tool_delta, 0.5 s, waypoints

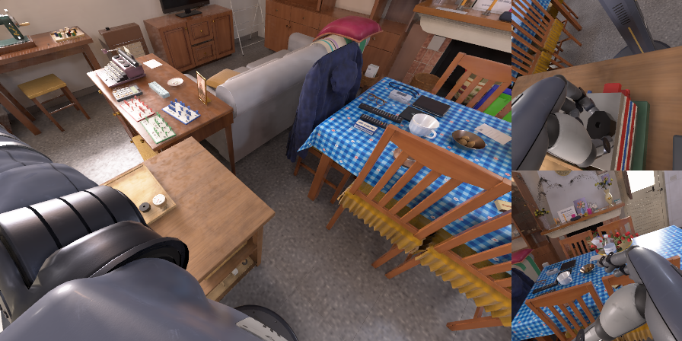R 575 219 -39, -17 48 86, 93 -22 30, 96, tips 15 -12 123, 21 106 124, 4 106 125, -13 107 122, -28 104 102. L -559 619 83, 0 100 1, -98 -1 20, 17, tips 17 -26 124, 14 -71 125, 6 -45 63, -10 -43 56, -22 -42 51. Base. Head 35 51. Camera 747, 0 78 63, 100 0 0

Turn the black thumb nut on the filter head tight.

R499500499 L500499499500500543485t499463484i507537486m500501501r500499500l501501500 B500500500
